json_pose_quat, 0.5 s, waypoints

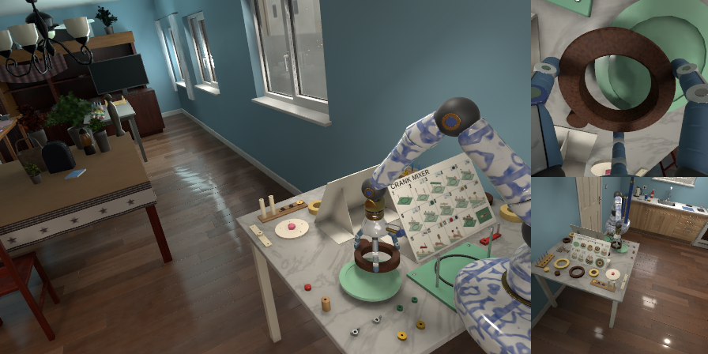R 467 167 90, 0 0 -100, 20 98 0, 137, tips 0 -81 146, 65 36 148, -65 36 148. Base. Camera -301 820 876, 85 -33 -41, -43 -89 -16
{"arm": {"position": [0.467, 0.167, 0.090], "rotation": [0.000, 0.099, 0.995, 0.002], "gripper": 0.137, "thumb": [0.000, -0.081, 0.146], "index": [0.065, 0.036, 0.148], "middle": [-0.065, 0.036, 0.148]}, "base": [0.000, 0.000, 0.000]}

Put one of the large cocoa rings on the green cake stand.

{"arm": {"position": [0.468, 0.168, 0.082], "rotation": [0.001, 0.099, 0.995, 0.003], "gripper": 0.122, "thumb": [-0.001, -0.074, 0.148], "index": [0.060, 0.032, 0.149], "middle": [-0.057, 0.029, 0.150]}}
